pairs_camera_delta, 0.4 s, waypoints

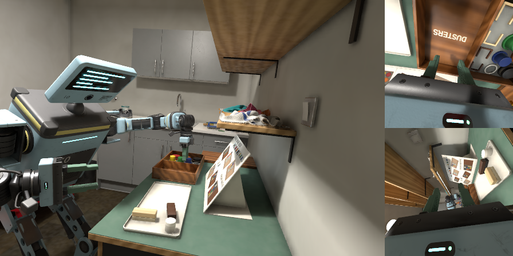R -277 136 585, 86 -1 50, -8 98 15, 44. L -40 166 1185, -4 99 11, 18 -10 98, 45. Base. Camera 1259, 9 -98 -15

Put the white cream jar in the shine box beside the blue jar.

R: position x=+0 y=+0 z=+0 | L: position x=-17 y=+18 z=-127 rotation rx=-3.1 ry=+14.6 rz=-0.9
